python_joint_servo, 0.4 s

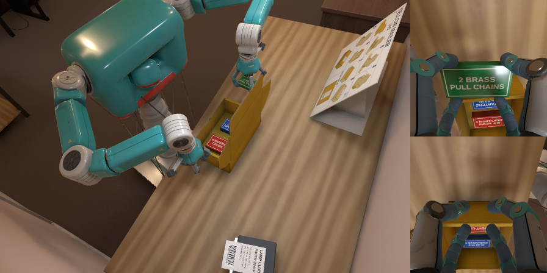R joints 81 48 -53 89 93 -99 -87, 512 -173 136, -3 15 -99, -81 58 11, 34, tips 0 -24 123, 23 0 123, 0 23 123, -24 0 123. L joints 90 60 -70 110 -81 92 118, 443 200 129, 1 0 -100, 66 75 1, 71, tips 0 43 123, 41 0 123, 0 -41 123, -39 0 123. Torso joints 327. Base. Camera 890 -416 939, -43 34 -83, 75 66 -12
right.servo_j([1.418, 0.838, -0.924, 1.549, 1.625, -1.732, -1.512])
right.gripper.move(0.034)
right.move_thumb(0.000, -0.024, 0.123)
right.move_index(0.023, 0.000, 0.123)
right.move_middle(0.000, 0.023, 0.123)
right.move_ring(-0.024, 0.000, 0.123)
left.servo_j([1.579, 1.053, -1.217, 1.914, -1.413, 1.598, 2.051])
left.gripper.move(0.071)
left.move_thumb(0.000, 0.043, 0.123)
left.move_index(0.041, 0.000, 0.123)
left.move_middle(0.000, -0.041, 0.123)
left.move_ring(-0.039, 0.000, 0.123)
torso.move(0.327)
base.move(0.000, 0.000, 0.000)

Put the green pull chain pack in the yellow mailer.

right.servo_j([1.424, 0.839, -0.921, 1.548, 1.629, -1.737, -1.511])
right.move_middle(0.000, 0.024, 0.123)
left.servo_j([1.690, 0.732, -1.262, 1.677, -1.423, 1.601, 2.246])
left.gripper.move(0.056)
left.move_thumb(0.000, 0.035, 0.122)
left.move_index(0.027, -0.001, 0.121)
left.move_middle(0.001, -0.027, 0.121)
left.move_ring(-0.026, -0.001, 0.121)
torso.move(0.324)
